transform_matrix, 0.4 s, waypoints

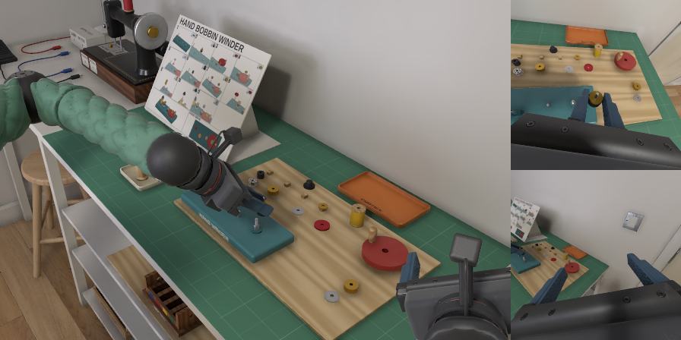R 626 -396 299, 89 42 -17, 45 -78 43, 110. L 689 2 129, 70 -29 -65, -38 -93 0, 25. Camera 129 -547 716, 59 60 -54, 71 -70 1
right matrix: -0.048 0.448 0.893 0.626 0.457 -0.785 0.418 -0.396 0.888 0.428 -0.168 0.299; gripper: 0.110
left matrix: 0.603 -0.379 0.702 0.689 -0.244 -0.925 -0.290 0.002 0.760 0.004 -0.650 0.129; gripper: 0.025

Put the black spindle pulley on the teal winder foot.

right matrix: -0.048 0.447 0.893 0.627 0.459 -0.785 0.417 -0.396 0.887 0.430 -0.167 0.300
left matrix: 0.618 -0.313 0.721 0.711 -0.203 -0.950 -0.239 0.078 0.760 0.001 -0.650 0.092; gripper: 0.014
